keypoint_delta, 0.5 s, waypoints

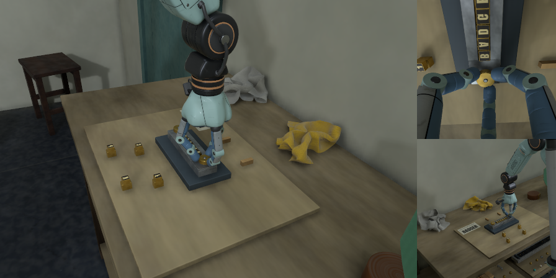R 12 384 540, 1 100 0, 100 -1 -7, 19, tips 0 -19 146, 15 7 145, -12 13 145. Base. Camera 449, 3 53 84, 100 -5 0

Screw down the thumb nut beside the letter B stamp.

R499501499515499503485499497t500503499i497500498m501495499 B500500500
